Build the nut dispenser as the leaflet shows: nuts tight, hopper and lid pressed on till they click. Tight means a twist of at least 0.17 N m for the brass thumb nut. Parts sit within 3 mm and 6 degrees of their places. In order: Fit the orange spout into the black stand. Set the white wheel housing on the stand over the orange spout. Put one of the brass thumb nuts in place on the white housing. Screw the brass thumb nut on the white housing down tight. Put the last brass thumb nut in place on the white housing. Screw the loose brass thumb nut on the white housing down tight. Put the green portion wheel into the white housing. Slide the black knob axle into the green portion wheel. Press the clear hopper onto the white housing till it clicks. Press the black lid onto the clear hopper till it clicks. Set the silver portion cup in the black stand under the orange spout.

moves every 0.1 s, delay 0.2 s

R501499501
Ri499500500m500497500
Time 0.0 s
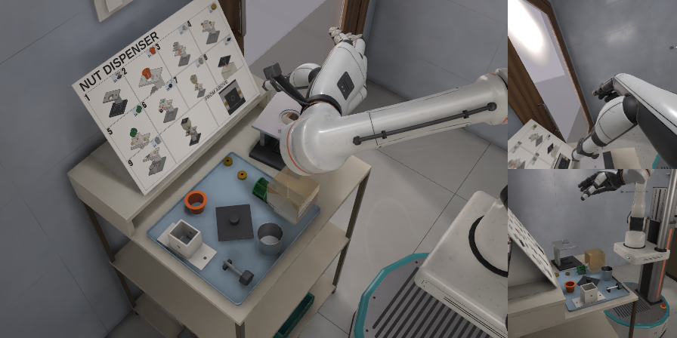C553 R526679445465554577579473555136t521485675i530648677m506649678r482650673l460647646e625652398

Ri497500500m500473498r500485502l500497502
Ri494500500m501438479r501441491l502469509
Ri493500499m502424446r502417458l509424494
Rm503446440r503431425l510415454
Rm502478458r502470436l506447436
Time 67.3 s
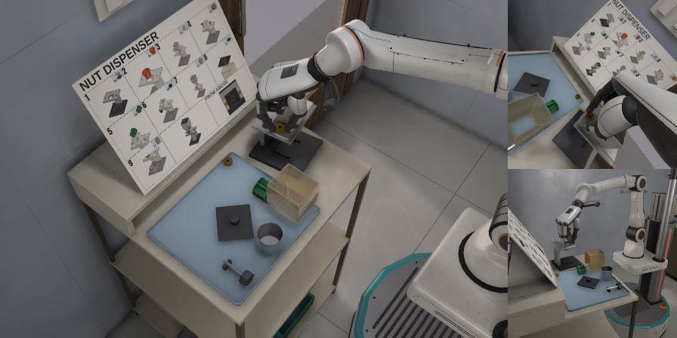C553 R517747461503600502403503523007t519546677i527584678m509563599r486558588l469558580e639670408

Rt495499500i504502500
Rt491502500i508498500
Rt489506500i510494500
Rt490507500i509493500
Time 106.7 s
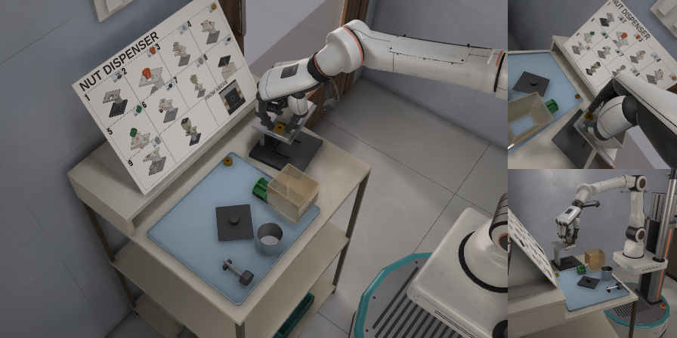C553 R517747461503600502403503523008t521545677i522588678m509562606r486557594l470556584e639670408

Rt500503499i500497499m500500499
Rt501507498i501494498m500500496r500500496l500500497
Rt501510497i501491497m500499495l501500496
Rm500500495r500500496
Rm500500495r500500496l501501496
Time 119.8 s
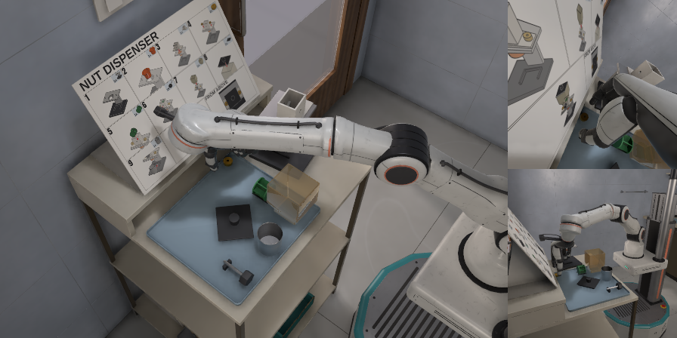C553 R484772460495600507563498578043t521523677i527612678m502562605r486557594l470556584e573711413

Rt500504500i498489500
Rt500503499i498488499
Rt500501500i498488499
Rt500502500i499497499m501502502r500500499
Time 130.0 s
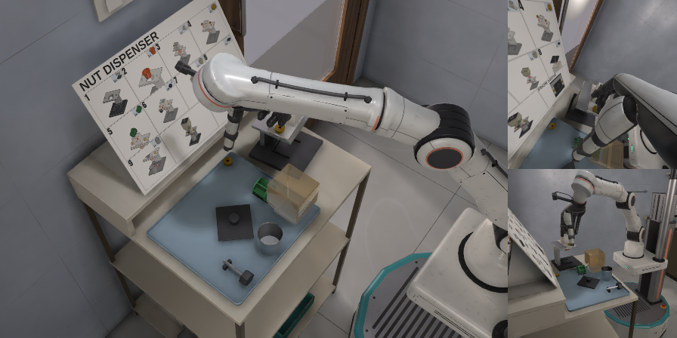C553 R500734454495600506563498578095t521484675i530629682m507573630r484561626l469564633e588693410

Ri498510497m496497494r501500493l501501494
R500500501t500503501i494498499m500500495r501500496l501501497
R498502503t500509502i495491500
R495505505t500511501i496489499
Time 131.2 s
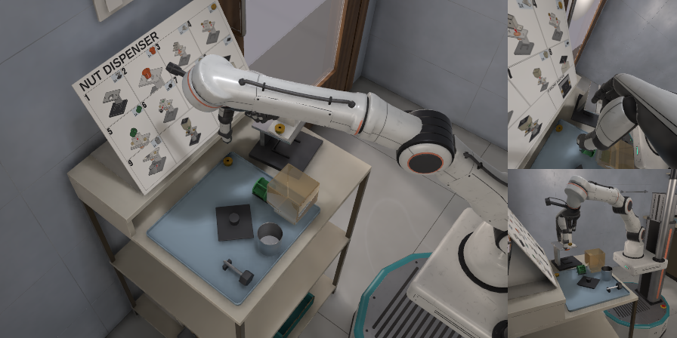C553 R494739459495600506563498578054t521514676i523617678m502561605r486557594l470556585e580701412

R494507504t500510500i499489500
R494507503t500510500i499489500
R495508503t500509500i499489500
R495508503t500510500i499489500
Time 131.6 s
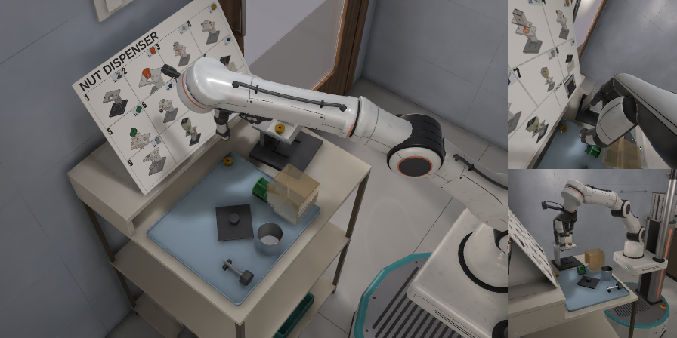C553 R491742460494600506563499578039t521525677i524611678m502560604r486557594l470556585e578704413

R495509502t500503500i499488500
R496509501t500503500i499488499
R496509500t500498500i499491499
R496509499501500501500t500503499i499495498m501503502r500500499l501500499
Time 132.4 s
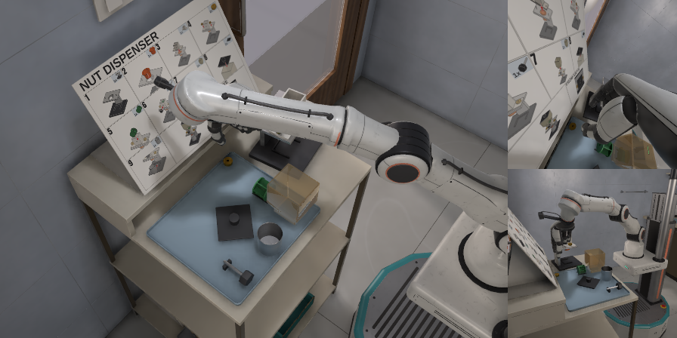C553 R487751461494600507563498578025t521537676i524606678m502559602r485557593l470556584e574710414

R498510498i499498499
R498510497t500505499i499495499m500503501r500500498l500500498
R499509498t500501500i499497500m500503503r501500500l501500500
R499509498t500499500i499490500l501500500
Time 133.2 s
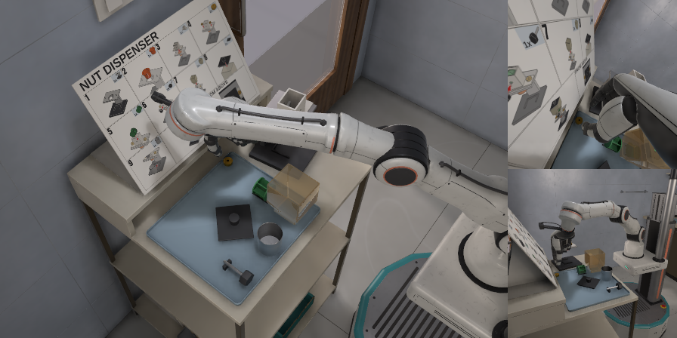C553 R484762459493600507563499578023t521538676i524606679m502559602r485557594l470556584e573711413

R499510499t500499500i499494499
R500510499t500499500i499489499
R500511499
R500510500i498489500
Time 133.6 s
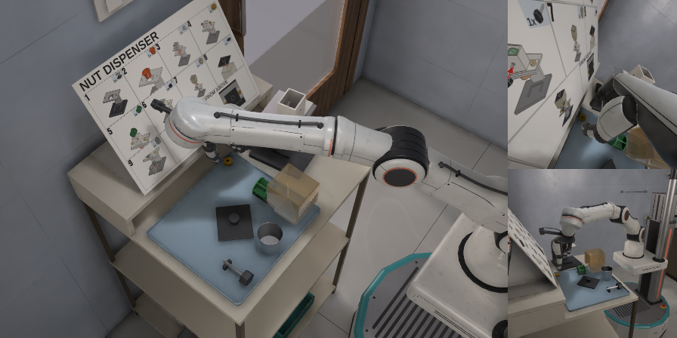C553 R483767459493600507563499578025t521537676i525606678m502560603r485557594l470556585e572712413

R501509500t501502500i499498500m500502502r500500499
R501507500t500506499i499494499m500503500r500500497l500500497
R501503500t501510498i500489497m501501497r500500496l501500496
Ri500490498m501500495r500500496l501501496
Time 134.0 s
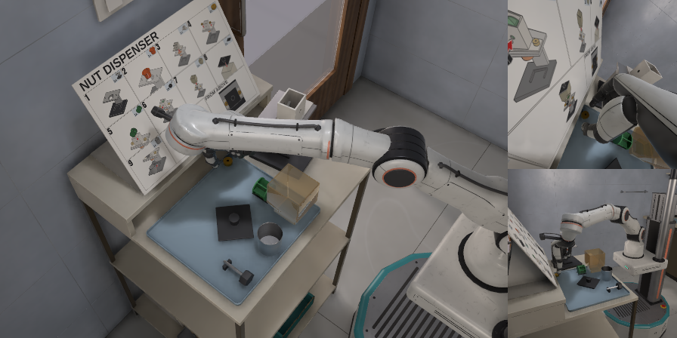C553 R482771458493600507563499578023t521538676i525606679m502559602r485557594l470556585e572712412

Rm501500495r500500496l501501496
Rt499492502i498506501m500500499r500500499l501500500
Ri498502501m499502509r500500505l500499505
Rr500500506
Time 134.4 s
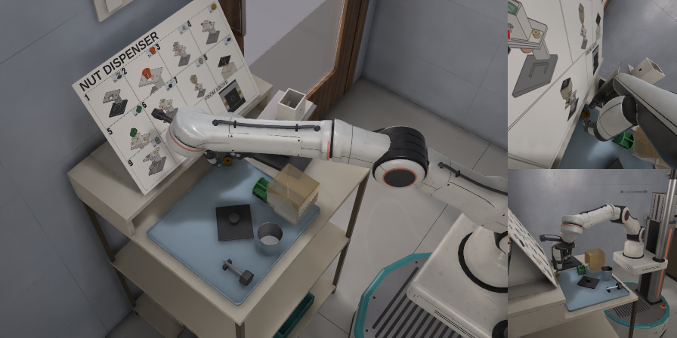C553 R482772458493600507563499578010t522547675i525597677m503560596r485557588l470557579e572712412

Ri499498500
Rt500499500i498494500l501500501
Rt500501500i498500500l501500500
Rt501505499i499495499m500503501r500500498l501500498
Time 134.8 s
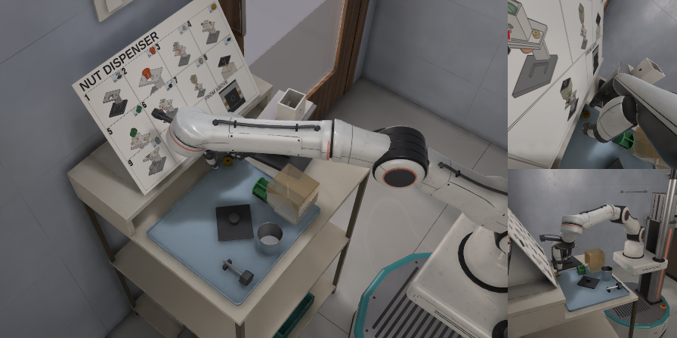C553 R482772458493600507563499578022t521538677i524605679m502559602r485557594l470555585e572712412

Rt501509498i499491498m500502498r500500496l501500496
Rt501508498i500489498m500500496r500500496
Rm500500495r500500496l501501496
Ri499495499m500500495r500501496l501501496
Rt499490502i498503501m500503508r500500505l500500504
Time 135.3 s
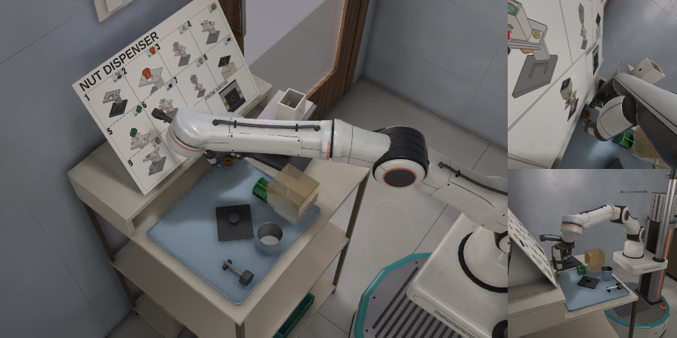C553 R482772458493600507563499578010t522547675i525598677m502559597r485557589l470556580e572712412

Rt499490502i498501501r500500506
Ri498500501
hold
Rt500501500i498500500
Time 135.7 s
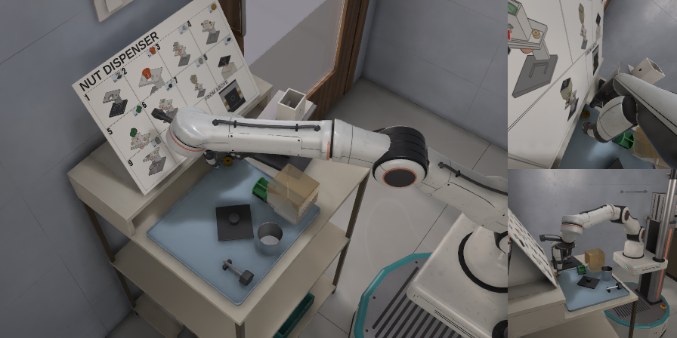C553 R482772458493600507563499578021t521539676i524604678m502560601r486557593l469556584e572712412

Rt500505499i499496499m500502503r500500499l501500499
Rt501508498i500491498m500502499r500500496l501500496
Rt501509498i500488498m500500496
Ri499491499m500500495r500500496l501501496
Rm500500495r500501496l501501496
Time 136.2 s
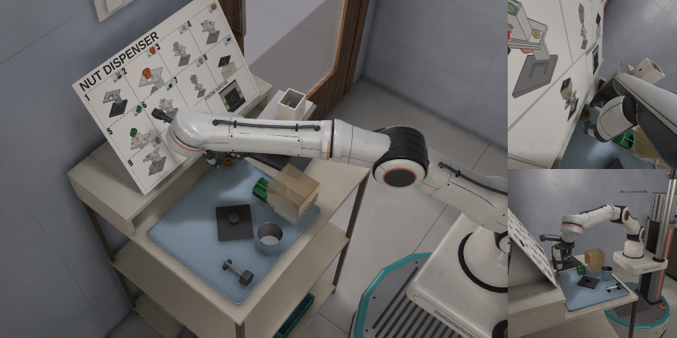C553 R482772458493600507563499578014t522545675i524601677m502560599r486557590l470556581e572712412

Ri499496500m500500496r500501496
Rt499490502i498501501m499502510r500500506l500499506
Rt499485502i498503501m498502508l501499507
Rt499481502i498508501m498502507l500499506
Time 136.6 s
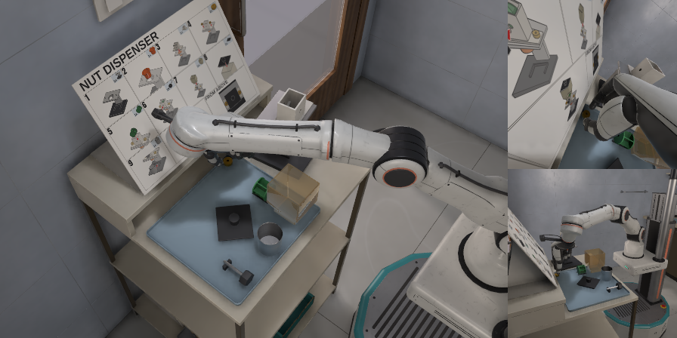C553 R482772458493600507563499578010t522546675i523598677m502559596r486557588l470556579e572712412

Rt500482501i498509500m499501504
Rt500486500i498509499m499502504
Rm500501503l501500500
Rt500496500i499501500
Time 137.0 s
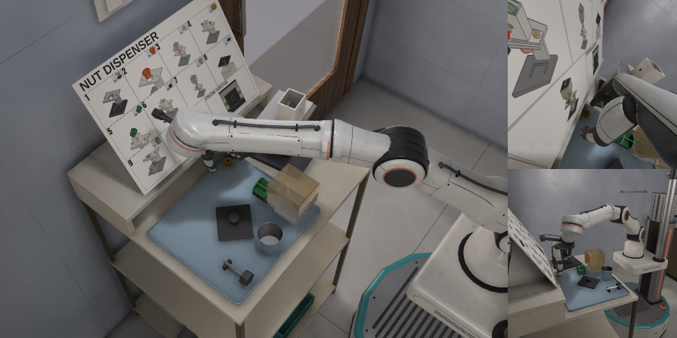C553 R482772458493600507563499578041t521524677i523612678m501560602r485557594l469555585e572712412

Rr500500499
Ri499499500r499500499
hold
Rm501501502
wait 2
Rt500506500i499495500m501502502
Rt500511500i499489500
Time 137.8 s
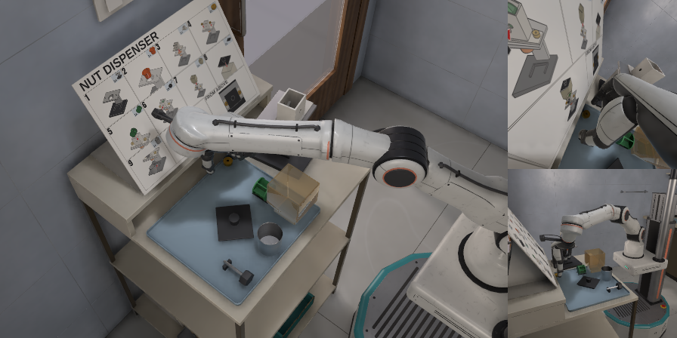C553 R482772458493600507563499578047t521520677i522615678m502560603r485557594l470556585e572712412

Rt500512500i499488500m501502502
Rt500511500i499488500
Rt500509500i499488500
Rt500503500i499488500
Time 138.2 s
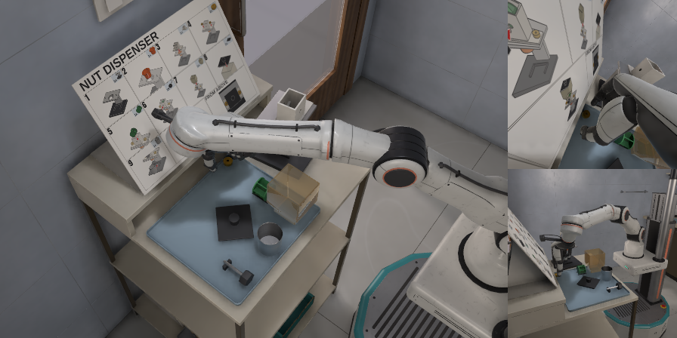C553 R482772458493600507563499578033t521531677i522611678m503560603r485557594l470556585e572712412

Rt500503500i499487500
Ri499487500
Rt500502499i499495499
Rt501507499i500490498m501503501r500500497l501500497
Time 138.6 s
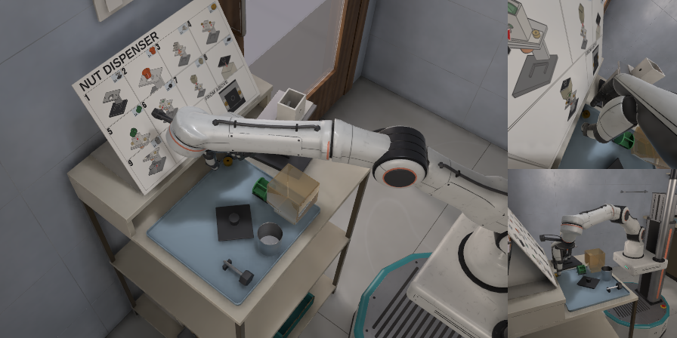C553 R482772458493600507563499578024t521538677i522607679m502559601r485557594l470556585e572712412

Rt500499500i499492499m501503504r500499500l501500500
Rt500498501i499489500r500500501
Rt500499500i499497500m500502504r500500501
Rt500506499i499492499m500503501r500501497l501500498
Rt501510498i500488498m500501498r500500496l501500496
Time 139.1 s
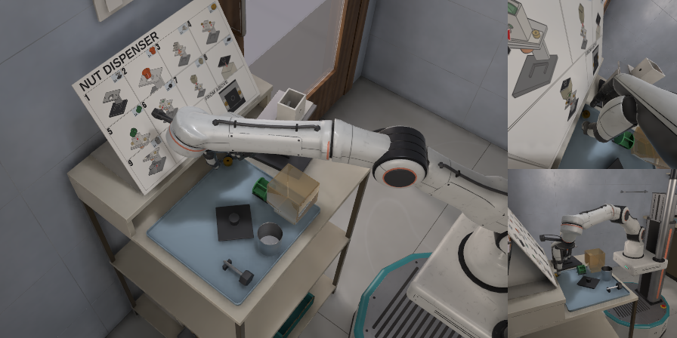C553 R482772458493600507563499578023t521538677i523606679m503559602r485557594l470555585e572712412

Ri500488498m500500496r500500496
Rm500500495r500500496l501501496
Rt499491501i498499500m500503508r500500504l500500504
Rt499490502i498499501
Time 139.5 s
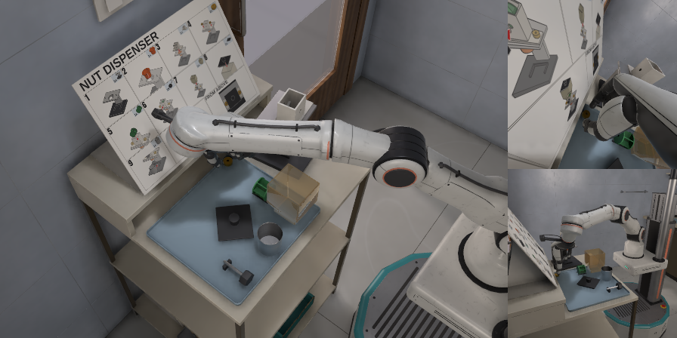C553 R482772458493600507563499578010t522547675i523598677m503559597r485557590l470556581e572712412

hold
Ri499495500l501500501
hold
hold
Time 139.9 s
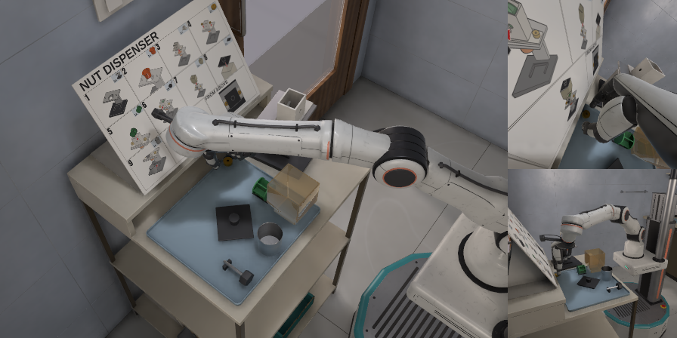C553 R482772458493600507563499578023t521538677i523604679m503558602r485557594l470555585e572712412

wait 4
Rt500503499i499495499m500503503
Rt500507498i499491498m500503501r499501497l501500498
Rt501510498i500488498m500502498r499500496l501500496
Ri500488498m500500496r500500496
Rm500500496r500501496l502501496
Rm500501496r500501496l501501496
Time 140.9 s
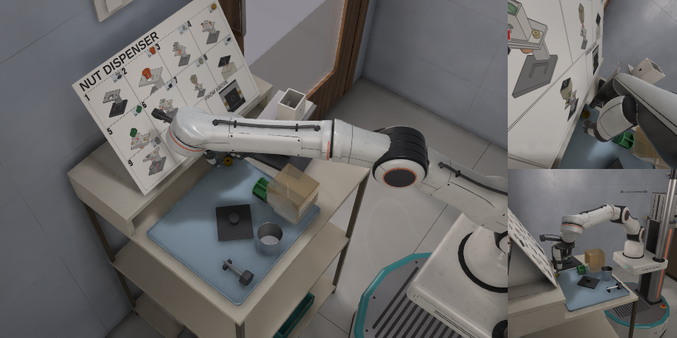C553 R482772458493600507563499578010t522547675i524598677m503559598r485557590l470556582e572712412

Rt499490502i498501501m500504509r500500505l500499504
Rt499490502i498505501
Ri499500501m499503508r500500503l501500502
Rm499501503r499501501l501500501
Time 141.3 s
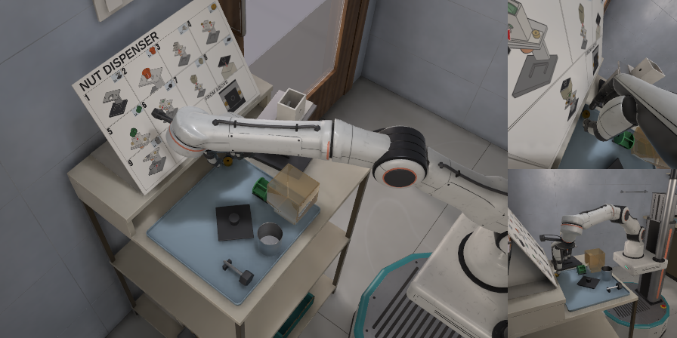C553 R482772458493600507563499578019t521540676i523602678m503559600r485557593l469555583e572712412

Rm499501503l501500501
Ri499492499
Rm499503504
Rm500502503
Ri499494500m500503504
Rm500502503
Rm499503504
Ri499493499m499502502
Rm499503504
Ri499493499m500502502
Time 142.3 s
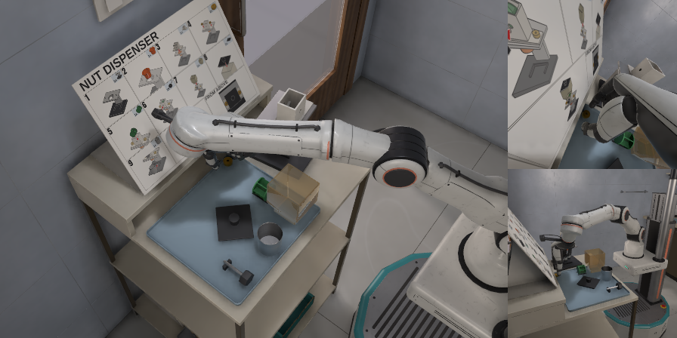C553 R482772458493600507563499578020t521538677i525601679m501558601r484557594l469555585e572712412

Ri503502500m496500503
Rm497500503
Ri502502500
Ri502502500m498500503r501500499
Ri501502500m499500503
Ri501502500
Ri500502500m500500503
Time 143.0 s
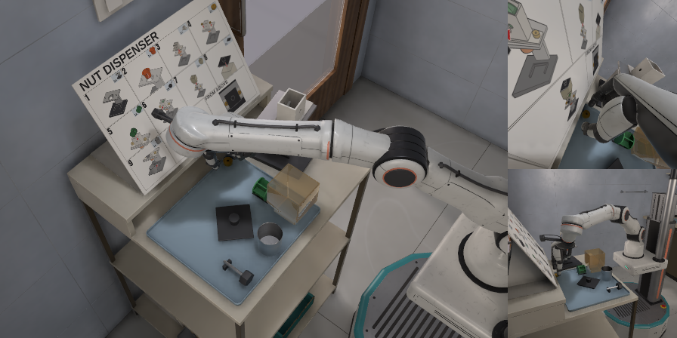C553 R482772458493600507563499578022t521538677i529604679m499558603r484557594l469555585e572712412

Ri500502500
Ri500502500m500500503
Ri500502500m501500503
Ri499502500
Ri499502500m501501503
Ri500502500m501501503
Ri500502500m501501503
Ri500502500m501501503
Ri500502499m501501503
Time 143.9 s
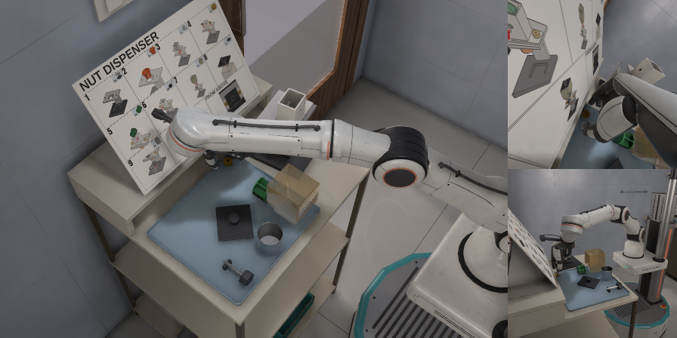C553 R482772458493600507563499578025t521538677i530611679m502558610r485557594l470555585e572712412

Ri500502499
Ri500503500m501500502
Ri500505500m501500502
hold
Ri500503500m501499502
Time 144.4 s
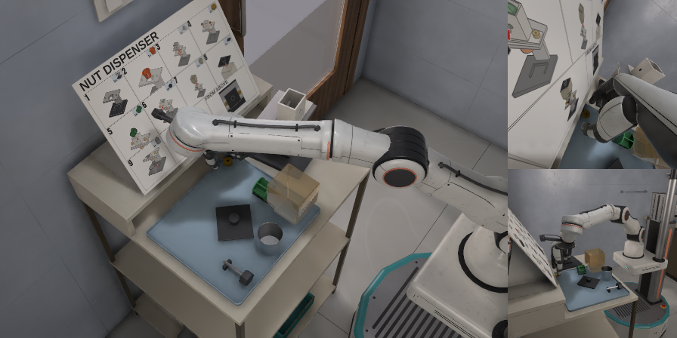C553 R482772458493600507563499578027t521538677i530614678m503558613r485557594l470555585e572712412

Ri500503500
hold
Rm501499501
Rm501499502
Rt500485500i492490500m504504490r501500500
Rm503503492
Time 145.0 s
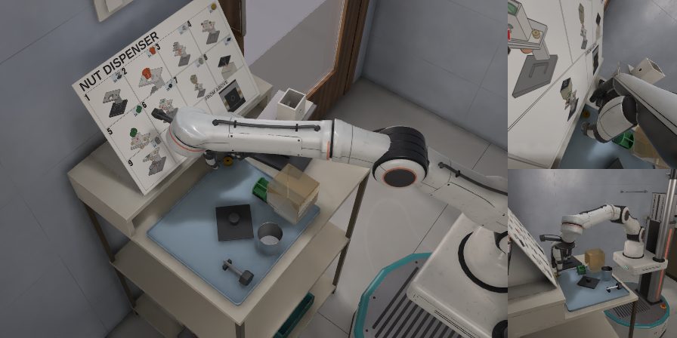C553 R482772458493600507563499578029t521538677i530620679m505557617r485557594l470555585e572712412

hold
Rm501502497
hold
Rm501501498
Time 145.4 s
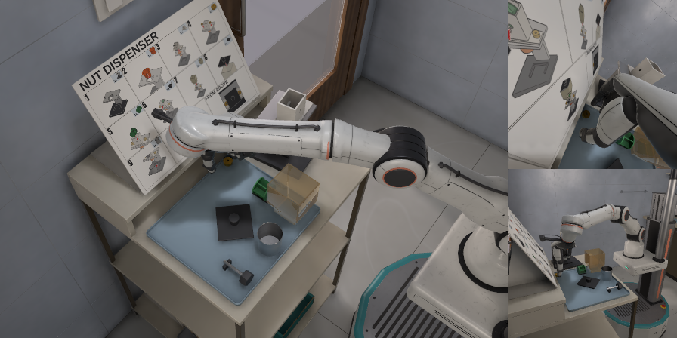C553 R482772458493600507563499578041t521523677i522611678m508560608r486557594l470555585e572712412

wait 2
Rt500506500i499494500
Rt500512500i499489500
Rt500513500i500487500
Rt500502499i500496499
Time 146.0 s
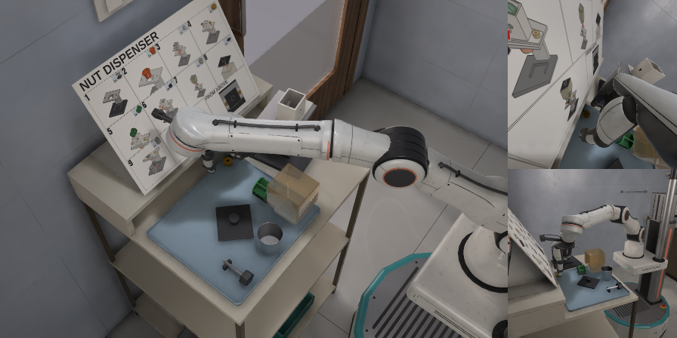C553 R482772458493600507563499578033t521528677i521605679m509561606r486557594l470555585e572712412

Rt501505499i501492499m500501497r500500498l500501498
Rt500503500i500497500m500501500r499500500l500501500
Rt500502500l500500501
Rt500498500r500500501
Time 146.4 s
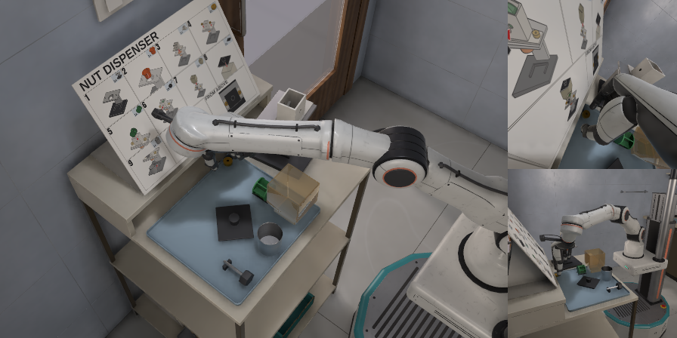C553 R482772458493600507563499578021t522536676i522595678m509562604r486557593l470556584e572712412

Rt500503500i500495499m500500499r500500499l501500499
Rt500500501i500499500m499500500r501500500l501500500
Rt500501500i500498499
Rt499500500i500502500m500500501
Rt500501500
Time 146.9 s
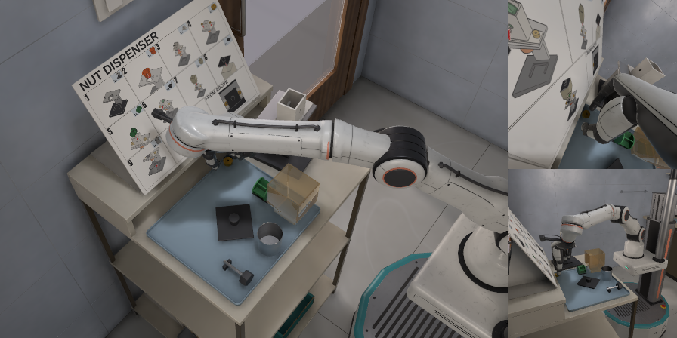C553 R482772458493600507563499578020t522537677i522594678m509562605r486557594l470556585e572712412

Rr499500500
Ri499501500
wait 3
R502500501t500501500
R502501502t501507499i501495499m500500499r500500499l500500499
R503502503t500502500i500499500m499500500r501500500l500500499
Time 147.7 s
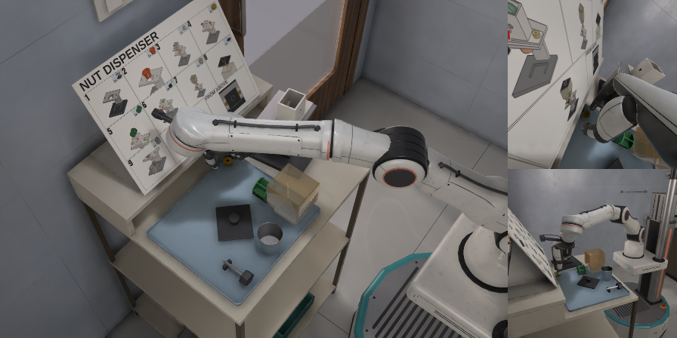C553 R482772458493600507563499578019t521538677i521595678m509562606r486557594l470556585e573711412

R503503503500501501500t500505499i500496499m500500499r500500499
R503503503t500511497i501489497m500500496r500501496l501500497
R503503503t500502500i500499500m500500501r499500500l501500500
R504504502t500505499i500496500m500500498r500500498l500500499
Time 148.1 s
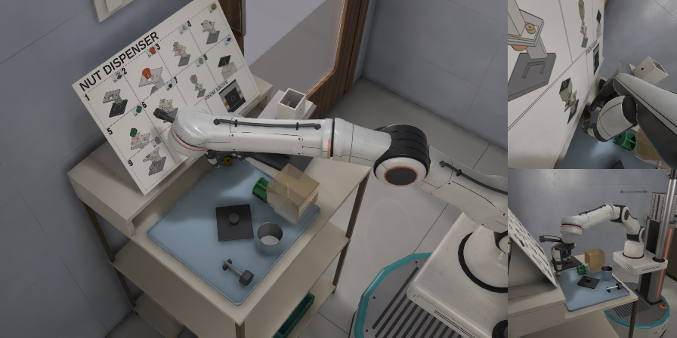C553 R483774460492599507564499577009t522545675i522589676m509562604r486557592l470556583e573711413

R504504503t499492502i498507502m500500503r500500503l500500502
R503503503i499504501r500500502
R503503502
R502503501
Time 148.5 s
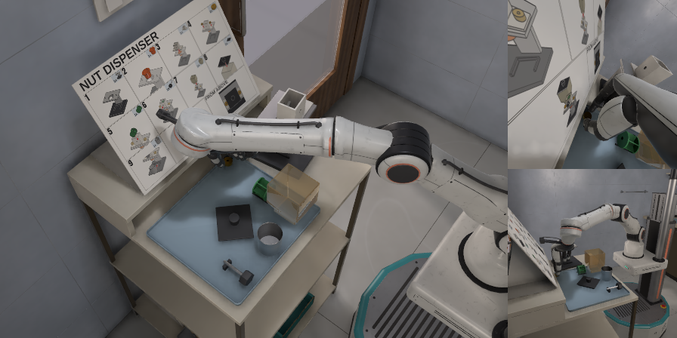C553 R484776461493599507564499577010t521545676i522590677m509562604r486557593l470556584e574710413

R502502500
R501501499
R499499498
R499499498
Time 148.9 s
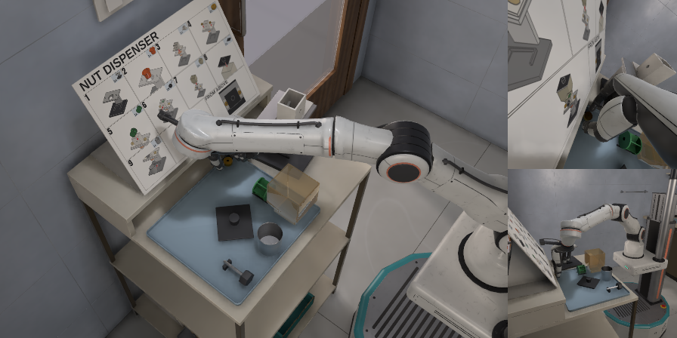C553 R484778461492599507564499577015t521541677i522592678m509562606r486557594l470556584e574709414

R499499497
R498499496
R498499496
hold
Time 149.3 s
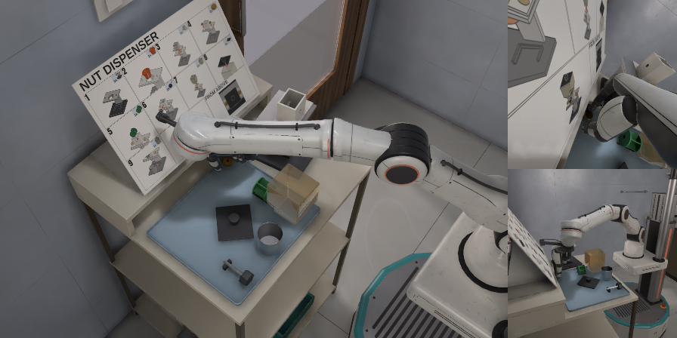C553 R483777460492599507564499577015t521541677i522592678m509562606r486557594l470556584e573711413

R501499500
R502500502
R504500503
R504501503
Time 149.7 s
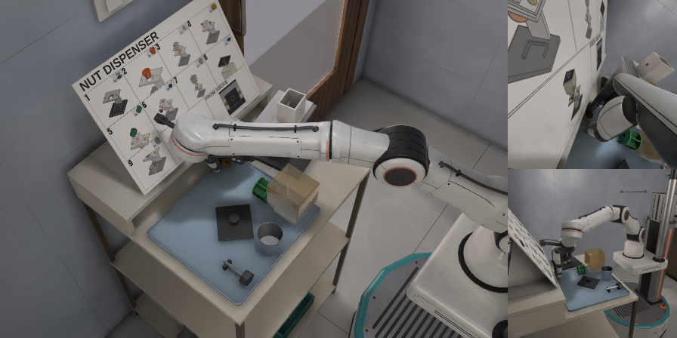C553 R483778460493599507564499577015t521541677i522593678m509562606r486557594l470556584e573711413

R503502502
hold
hold
hold
